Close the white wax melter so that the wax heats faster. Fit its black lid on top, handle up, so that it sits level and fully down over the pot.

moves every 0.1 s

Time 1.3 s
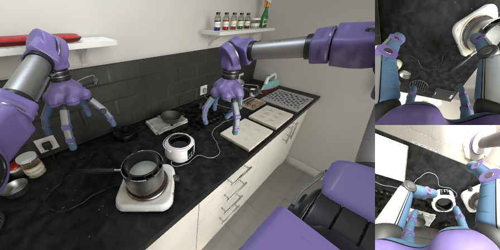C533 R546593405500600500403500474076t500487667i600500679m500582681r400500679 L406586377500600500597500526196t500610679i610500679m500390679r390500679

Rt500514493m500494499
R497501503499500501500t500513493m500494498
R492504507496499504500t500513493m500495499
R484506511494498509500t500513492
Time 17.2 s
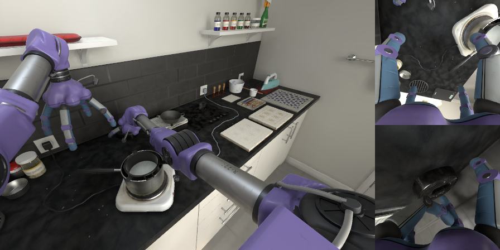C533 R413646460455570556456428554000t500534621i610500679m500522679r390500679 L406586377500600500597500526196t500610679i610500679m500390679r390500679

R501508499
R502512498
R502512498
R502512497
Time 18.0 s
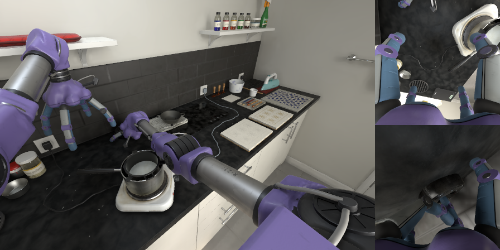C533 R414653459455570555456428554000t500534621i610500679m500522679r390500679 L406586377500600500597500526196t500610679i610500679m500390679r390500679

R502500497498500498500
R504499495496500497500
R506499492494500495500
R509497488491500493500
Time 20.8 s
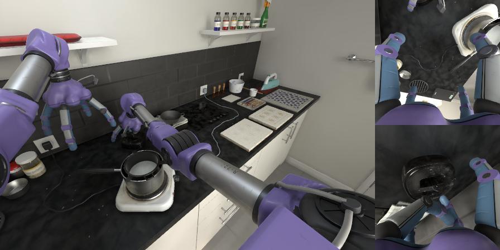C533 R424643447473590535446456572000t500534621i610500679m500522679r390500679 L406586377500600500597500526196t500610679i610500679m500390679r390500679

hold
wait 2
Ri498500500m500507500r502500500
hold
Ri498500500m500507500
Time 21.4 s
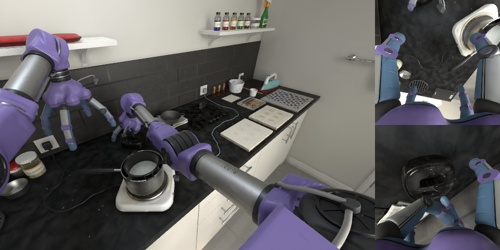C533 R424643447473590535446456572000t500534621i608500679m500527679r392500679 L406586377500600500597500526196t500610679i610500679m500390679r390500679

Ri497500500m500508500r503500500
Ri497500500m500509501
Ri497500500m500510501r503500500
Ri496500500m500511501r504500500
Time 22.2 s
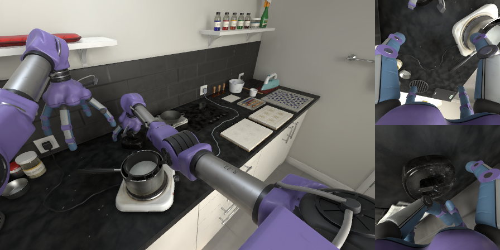C533 R424643447473590535446456572000t500534621i600500679m500550681r400500679 L406586377500600500597500526196t500610679i610500679m500390679r390500679

Rm500512500
R500501500m500511500
R501505499m500511499
R502509498499500499500m500511499
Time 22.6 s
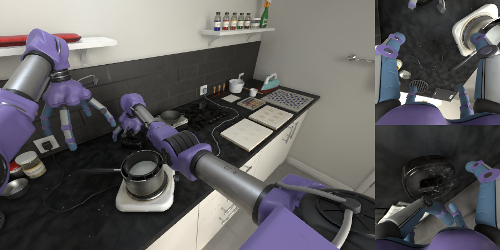C533 R424644447473590535446456571011t500534620i600500679m500564681r400500679 L406586377500600500597500526196t500610679i610500679m500390679r390500679

R503513497m500511499
R502514497t500501501m500512499
R502514497m500509499
R501509499
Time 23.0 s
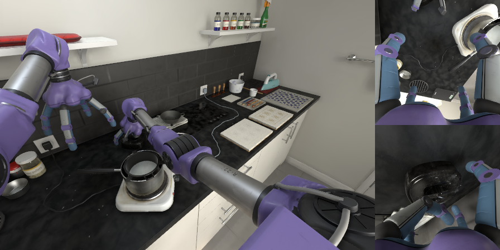C533 R425649445474590534445457572022t500534621i600500679m500576680r400500679 L406586377500600500597500526196t500610679i610500679m500390679r390500679

R501507499t500499498
R500504500t500499498
R500502500
Rt500500501
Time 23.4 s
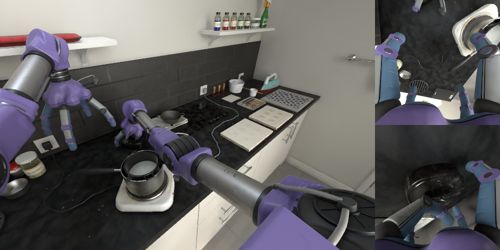C533 R425652445474590534445457572026t500534619i600500679m500579679r400500679 L406586377500600500597500526196t500610679i610500679m500390679r390500679

R500500500499500500500t500500502
hold
hold
Rt500500498i493500501r508500501
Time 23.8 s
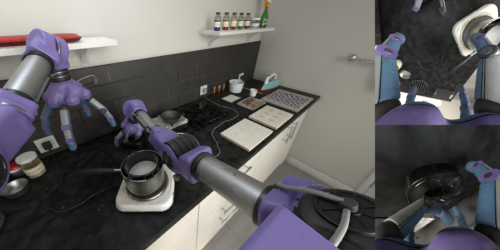C533 R425652445474591533445458572026t500534621i600500679m500579679r400500679 L406586377500600500597500526196t500610679i610500679m500390679r390500679

Ri485500503r515500503
Ri485500503r515500503
Rt500500501i488500501r512500501
Rt500500502i493500500
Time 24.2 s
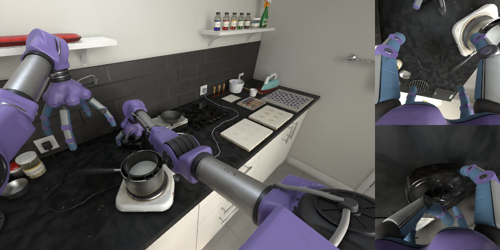C533 R425652445474591533445458572026t500534620i585500682m500579679r416500682 L406586377500600500597500526196t500610679i610500679m500390679r390500679

Ri494500499r505500499
Ri493500499r507500499
R500500500t500500498
hold
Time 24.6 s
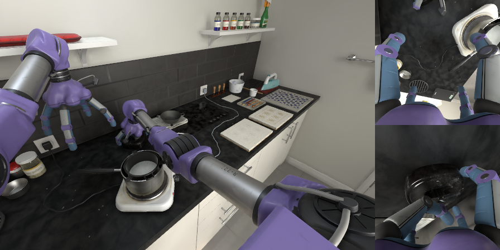C533 R425652445474591533445458572026t500534620i584500680m500579679r417500680 L406586377500600500597500526196t500610679i610500679m500390679r390500679

hold
R501493501500499499500t500500501i493500501
R503486502500497499500t500500502
R509479505500492500500
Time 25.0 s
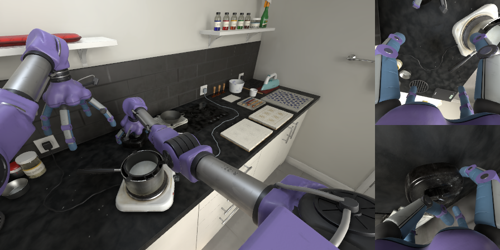C533 R426648446474591533442458570026t500534621i583500681m500579679r417500680 L406586377500600500597500526196t500610679i610500679m500390679r390500679

R518475506500487500500
R527470504500482500500
R535468501499479500500
R539467496499479501500
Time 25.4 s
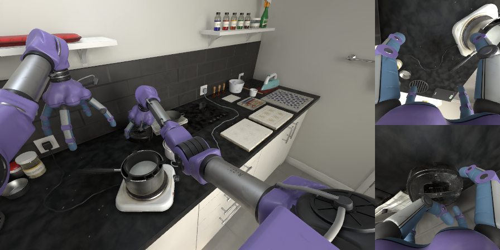C533 R438635447466591525426458553026t500534621i583500681m500579679r417500680 L406586377500600500597500526196t500610679i610500679m500390679r390500679

R541467492499480500500
R543470488499482500500
R544473486499483500500
R547481484499483499500
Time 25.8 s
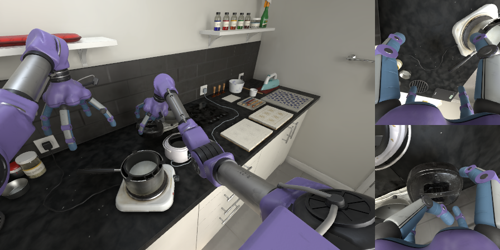C533 R456623441460590516415457531026t500534621i583500681m500579679r417500680 L406586377500600500597500526196t500610679i610500679m500390679r390500679

R549487482499484499500
R550494481499484500500
R550500480499483500500
R549505479498483500500
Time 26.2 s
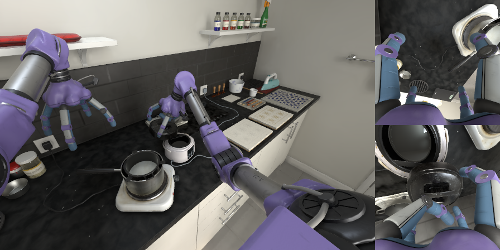C533 R477621432458591507410458510026t500534621i583500681m500579679r417500680 L406586377500600500597500526196t500610679i610500679m500390679r390500679

R547507477498483500500
R542507478498484500500
R534506481499487500500
R524506486498491500500
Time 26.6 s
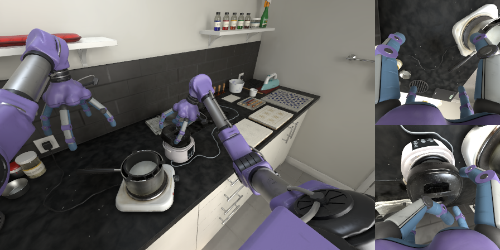C533 R493623423458591498410458491026t500534621i583500681m500579679r417500680 L406586377500600500597500526196t500610679i610500679m500390679r390500679

R516506490498494500500
R508504495499496500500
hold
R500500500499500499500
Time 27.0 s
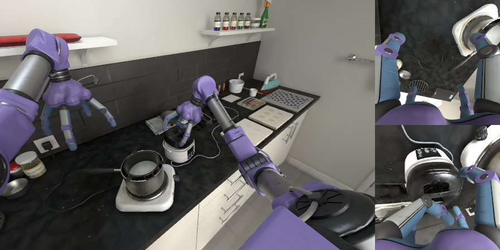C533 R496625421458590495410457487026t500534621i583500681m500579679r417500680 L406586377500600500597500526196t500610679i610500679m500390679r390500679

hold
hold
R499500500500499498500
R499500500501498496500
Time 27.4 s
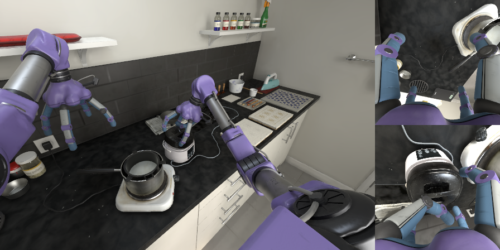C533 R496625421460591494409460487026t500534621i583500681m500579679r417500680 L406586377500600500597500526196t500610679i610500679m500390679r390500679

R498500499501498494500
R498500499501498492500
R497502500502497492500
R498505500502498493500
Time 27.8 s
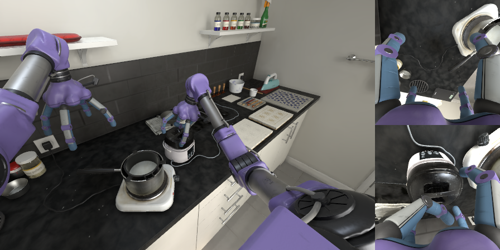C533 R495626421470595495406469483026t500534621i583500681m500579679r417500680 L406586377500600500597500526196t500610679i610500679m500390679r390500679

R498506500501498495500
R498507500501499496500
R499508500
R500507500500500499500
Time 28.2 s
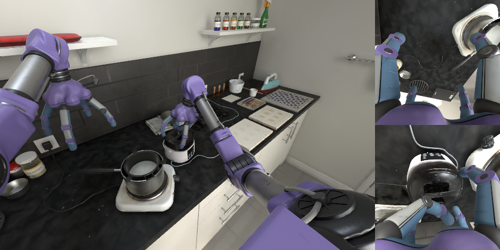C533 R495629421475597496405474482026t500534621i583500681m500579679r417500680 L406586377500600500597500526196t500610679i610500679m500390679r390500679

R500505500
R500503500
hold
R500501500
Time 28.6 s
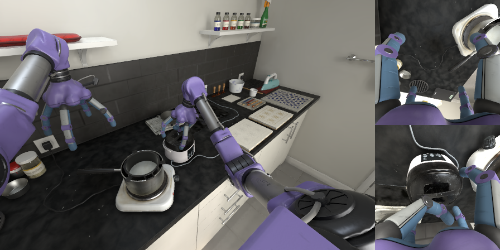C533 R495630421475597495405474482026t500534621i583500681m500579679r417500680 L406586377500600500597500526196t500610679i610500679m500390679r390500679

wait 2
Rt500500499i508500500r492500500
Ri511500499r489500499
Rt500500501i513500498r487500498
Ri511500499r490500499
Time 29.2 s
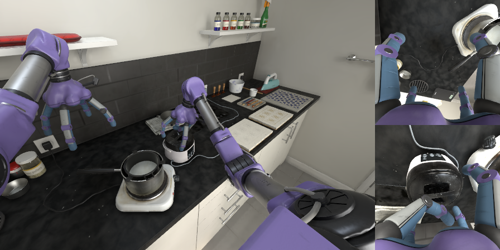C533 R495630421475597495405474482026t500534621i592500680m500579679r408500679 L406586377500600500597500526196t500610679i610500679m500390679r390500679

Ri508500499
Rt500500498r496500501
Ri501500499r498500500
hold
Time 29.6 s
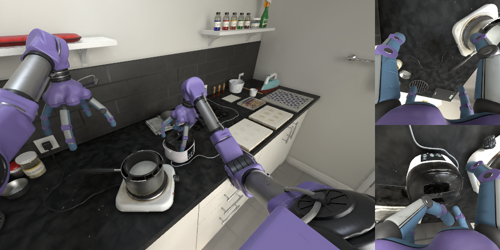C533 R495630421475597495405474482026t500534620i600500679m500579679r401500679 L406586377500600500597500526196t500610679i610500679m500390679r390500679

Rt500500501
Rt500500502
hold
hold
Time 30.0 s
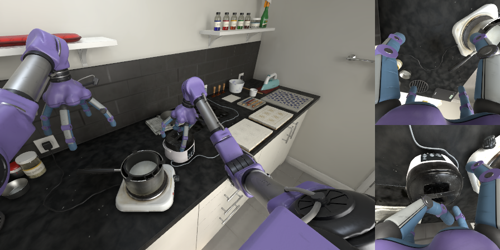C533 R495630421475597495405474482026t500534622i600500679m500579679r400500679 L406586377500600500597500526196t500610679i610500679m500390679r390500679

R501492500500500502500t500500498
R501483500499500504500
R501471500499500506500
R501463500498500508500t500500501
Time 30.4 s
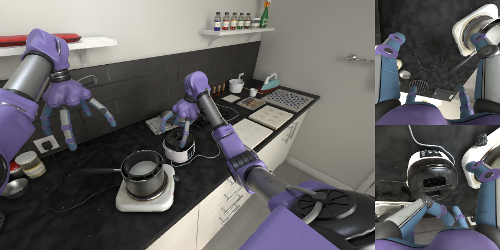C533 R495621421468595494407468482026t500534620i600500679m500579679r400500679 L406586377500600500597500526196t500610679i610500679m500390679r390500679

R501459500498500510500t500500502
R501459501498500511500
R501464500498500510500
R501469500498500509500t500500498
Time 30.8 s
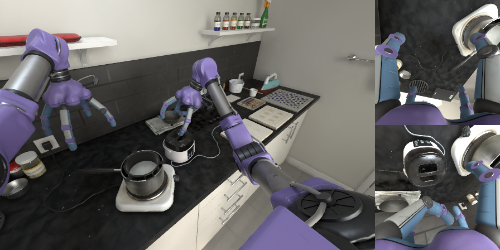C533 R495604421455589492413454483026t500534622i600500679m500579679r400500679 L406586377500600500597500526196t500610679i610500679m500390679r390500679

R501478500499500507500
R500485500499500505500
R500493500t500500501
Rt500500502
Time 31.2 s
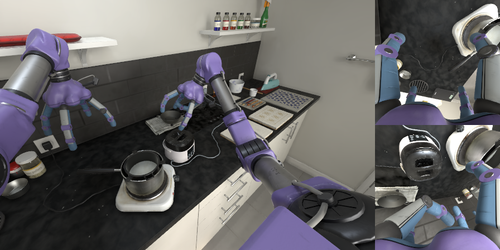C533 R495599421450586491416449484026t500534620i600500679m500579679r400500679 L406586377500600500597500526196t500610679i610500679m500390679r390500679

hold
R500500500
Rt500489517i459500500m500478499r541500500
Rt500455546i470500500m500490500r530500500
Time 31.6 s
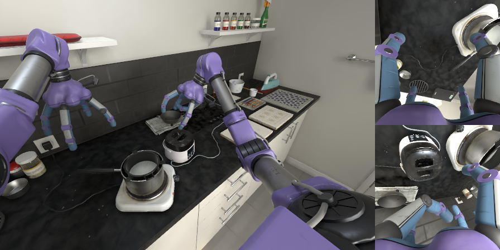C533 R495599421450586491416449484022t500527633i579500680m500569679r421500681 L406586377500600500597500526196t500610679i610500679m500390679r390500679

Rt500414554i491500499m500506500r509500499
Rt500400536i521500499m500527500r479500499
Rt500420513i530500500m500532500r470500500
Rt500443500i529500499m500530499r471500499
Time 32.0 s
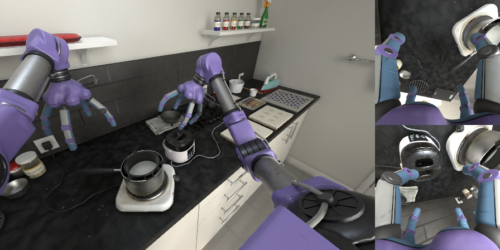C533 R495599421450586491416449484161t500416682i596500680m500597680r404500680 L406586377500600500597500526196t500610679i610500679m500390679r390500679

Rt500467497i519500499r481500499
hold
Rt500493499
Rt500499500
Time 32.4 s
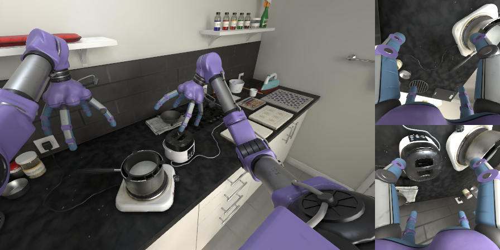C533 R495599421450586491416449484196t500392679i610500679m500610679r390500679 L406586377500600500597500526196t500610679i610500679m500390679r390500679

Rt500498499
hold
Rt500499500
hold
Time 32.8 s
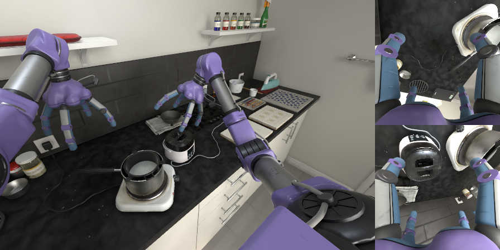C533 R495599421450586491416449484196t500390679i610500679m500610679r390500679 L406586377500600500597500526196t500610679i610500679m500390679r390500679

hold
hold
hold
hold
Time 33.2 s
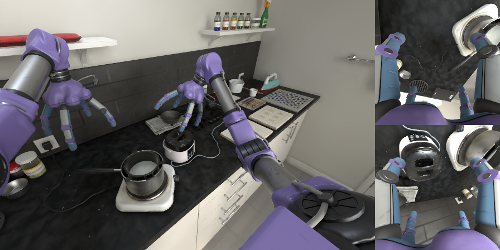C533 R495599421450586491416449484196t500390679i610500679m500610679r390500679 L406586377500600500597500526196t500610679i610500679m500390679r390500679

hold
hold
hold
hold
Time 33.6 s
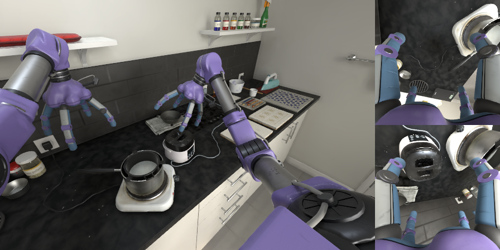C533 R495599421450586491416449484196t500390679i610500679m500610679r390500679 L406586377500600500597500526196t500610679i610500679m500390679r390500679

done
